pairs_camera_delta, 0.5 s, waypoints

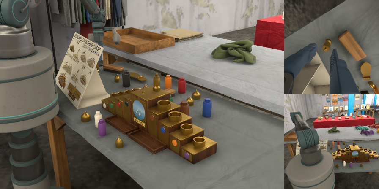R -255 -212 1939, 1 98 18, 100 1 -10, 43. Base. Camera 1340, -3 -92 -38

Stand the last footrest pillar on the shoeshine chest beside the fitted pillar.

position x=-7 y=+50 z=+15 rotation rx=-0.2 ry=-0.3 rz=+0.1
